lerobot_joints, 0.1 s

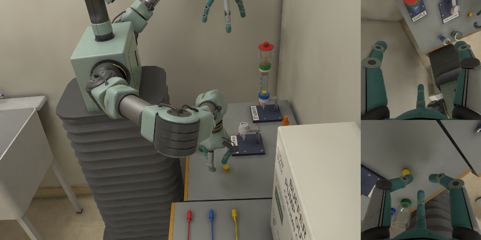R joints 107 57 -125 134 -121 82 44, 351 -270 63, -1 0 -100, -99 -13 1, 40, tips 0 -27 147, 24 14 147, -24 14 147. L joints 130 23 -97 88 -98 125 -68, 446 95 409, 0 0 -100, 0 -100 0, 142, tips 0 82 147, 71 -41 147, -71 -41 147. Torso joints 435. Base. Camera 306 -1057 844, -5 80 -60, 99 -3 -12
{"right_j1.pos": 106.7, "right_j2.pos": 57.2, "right_j3.pos": -125.0, "right_j4.pos": 133.8, "right_j5.pos": -121.3, "right_j6.pos": 81.6, "right_j7.pos": 44.4, "right_grip.pos": 28, "right_thumb_x.pos": 0.0, "right_thumb_y.pos": -27.2, "right_thumb_z.pos": 146.6, "right_index_x.pos": 24.3, "right_index_y.pos": 14.0, "right_index_z.pos": 146.6, "right_middle_x.pos": -24.3, "right_middle_y.pos": 14.0, "right_middle_z.pos": 146.5, "left_j1.pos": 130.0, "left_j2.pos": 23.3, "left_j3.pos": -96.9, "left_j4.pos": 88.0, "left_j5.pos": -97.6, "left_j6.pos": 125.0, "left_j7.pos": -68.0, "left_grip.pos": 100, "left_thumb_x.pos": 0.0, "left_thumb_y.pos": 82.0, "left_thumb_z.pos": 146.6, "left_index_x.pos": 71.1, "left_index_y.pos": -41.1, "left_index_z.pos": 146.5, "left_middle_x.pos": -71.1, "left_middle_y.pos": -41.0, "left_middle_z.pos": 146.5, "t1.pos": 434.5, "forward.pos": 0.0, "left.pos": 0.0, "turn_left.pos": 0.0}

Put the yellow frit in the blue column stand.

{"right_j1.pos": 107.3, "right_j2.pos": 51.1, "right_j3.pos": -126.5, "right_j4.pos": 128.0, "right_j5.pos": -117.7, "right_j6.pos": 77.3, "right_j7.pos": 23.2, "right_grip.pos": 12, "right_thumb_x.pos": 0.0, "right_thumb_y.pos": -20.3, "right_thumb_z.pos": 144.1, "right_index_x.pos": 15.6, "right_index_y.pos": 9.1, "right_index_z.pos": 143.1, "right_middle_x.pos": -15.6, "right_middle_y.pos": 9.1, "right_middle_z.pos": 143.1, "left_j1.pos": 130.0, "left_j2.pos": 23.3, "left_j3.pos": -96.8, "left_j4.pos": 88.2, "left_j5.pos": -97.5, "left_j6.pos": 125.0, "left_j7.pos": -67.8, "left_grip.pos": 100, "left_thumb_x.pos": 0.0, "left_thumb_y.pos": 82.0, "left_thumb_z.pos": 146.6, "left_index_x.pos": 71.1, "left_index_y.pos": -41.1, "left_index_z.pos": 146.5, "left_middle_x.pos": -71.1, "left_middle_y.pos": -41.1, "left_middle_z.pos": 146.5, "t1.pos": 434.8, "forward.pos": 0.2, "left.pos": 0.0, "turn_left.pos": 0.0}
